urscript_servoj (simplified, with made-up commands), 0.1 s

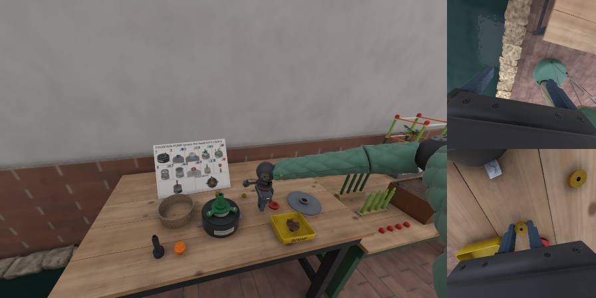R joints 101 59 -121 115 -94 67 -27, 673 -327 38, 0 1 -100, 99 -12 0, 24. L joints 114 106 -88 133 103 -113 30, 387 578 342, 0 0 -100, 0 -100 0, 110. Torso joints 630. Base. Camera 148 -19 640, 88 -19 -44, -21 -98 0
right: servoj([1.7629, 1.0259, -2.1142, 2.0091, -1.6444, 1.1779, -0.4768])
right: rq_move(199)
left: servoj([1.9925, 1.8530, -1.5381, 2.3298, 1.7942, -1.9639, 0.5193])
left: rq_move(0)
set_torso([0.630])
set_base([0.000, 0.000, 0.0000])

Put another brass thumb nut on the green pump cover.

right: servoj([1.8230, 1.0114, -2.0996, 2.0420, -1.5931, 1.2255, -0.7276])
right: rq_move(255)
set_base([0.000, 0.000, -0.0003])
